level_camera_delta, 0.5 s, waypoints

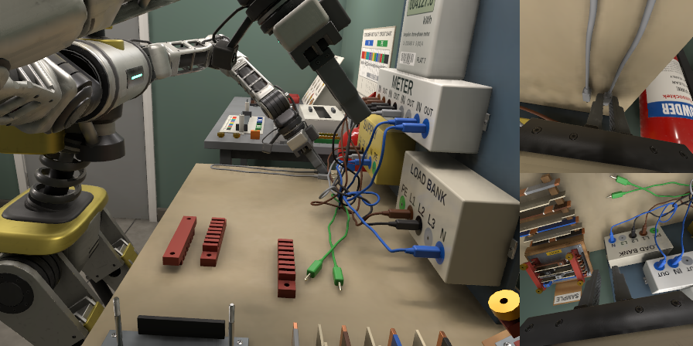R 107 68 437, 64 77 -3, 4 0 100, 21. L 177 318 986, 63 77 -10, 16 0 99, 12. Base. Camera 334, 1 32 95, 100 -4 0

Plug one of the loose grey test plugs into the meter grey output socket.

R500501501500500500500 L464470504500499500489 B501500501
